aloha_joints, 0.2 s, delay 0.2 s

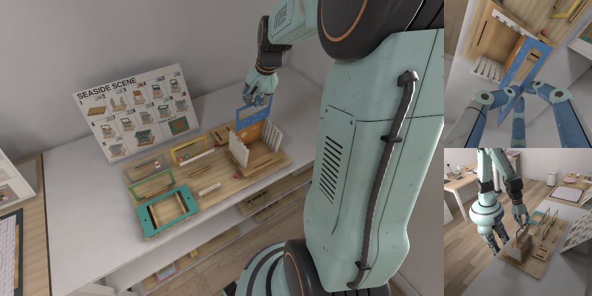R joints 25 15 105 5 43 -29, 464 -204 282, 19 -6 -98, 98 1 19, 9, tips 0 -4 145, 14 9 148, -14 9 148. Torso joints 311. Base. Head -30 52. Camera 34 173 756, 53 -30 -79, -50 -87 0
[0.431, 0.270, 1.840, 0.095, 0.751, -0.498, 0.06, 0.000, -0.004, 0.145, 0.014, 0.009, 0.148, -0.014, 0.009, 0.148, 0.311, 0.000, 0.000, 0.000, -0.519, 0.914]

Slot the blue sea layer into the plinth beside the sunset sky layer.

[0.435, 0.284, 1.852, 0.092, 0.727, -0.501, 0.00, 0.000, 0.009, 0.138, 0.009, -0.003, 0.143, -0.009, -0.003, 0.143, 0.311, 0.000, 0.000, 0.000, -0.518, 0.914]
